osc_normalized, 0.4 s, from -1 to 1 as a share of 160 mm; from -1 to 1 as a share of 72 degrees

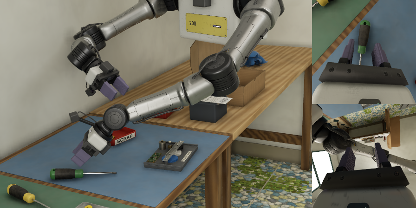R 533 40 232, -21 78 -60, -97 -26 -1, 50. L 708 55 69, 58 -44 -69, -60 -80 0, 45. Base. Camera 1454 1329 707, -61 -73 -31, -76 65 -5

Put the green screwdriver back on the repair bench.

[0.000, 0.000, 0.000, 0.000, 0.000, 0.000, -0.07, -0.190, 0.148, 0.299, 0.000, 0.000, 0.000, 0.03, 0.000, 0.000, 0.000]
